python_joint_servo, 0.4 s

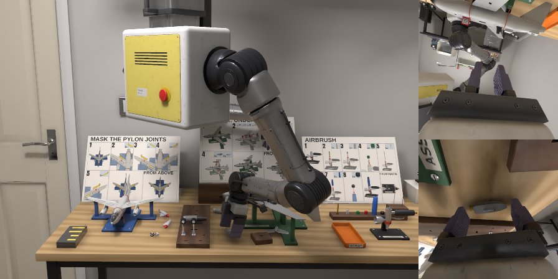R joints 19 27 -81 106 -143 80 -80, 203 -47 29, -21 11 -97, -41 -91 -1, 82. L joints 60 16 -73 68 117 -89 -88, 485 -10 281, -64 -53 -55, 67 -73 -8, 27. Torso joints 692. Base. Camera -791 -967 643, 68 70 -21, 72 -69 0
right.servo_j([0.340, 0.468, -1.407, 1.852, -2.493, 1.394, -1.395])
right.gripper.move(0.082)
left.servo_j([1.047, 0.276, -1.274, 1.189, 2.039, -1.558, -1.543])
left.gripper.move(0.027)
torso.move(0.692)
base.move(0.000, 0.000, 0.000)

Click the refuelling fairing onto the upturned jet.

right.servo_j([0.331, 0.459, -1.415, 1.819, -2.505, 1.366, -1.404])
